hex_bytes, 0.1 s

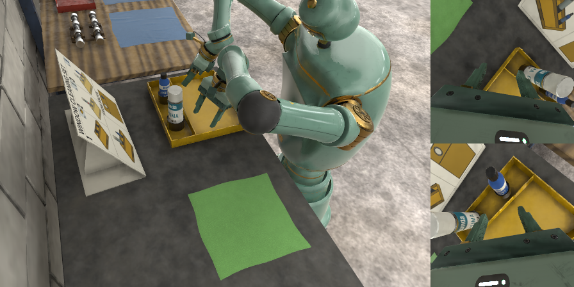R -56 729 972, -53 85 1, 19 11 98, 66. L 14 711 748, -35 93 -14, -74 -18 65, 65. Base. Camera 1686, 5 75 66, 100 -7 0

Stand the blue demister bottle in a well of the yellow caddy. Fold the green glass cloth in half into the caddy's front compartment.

78F7EC7E77B07BB8B87268267A181683F7C1739728800800800
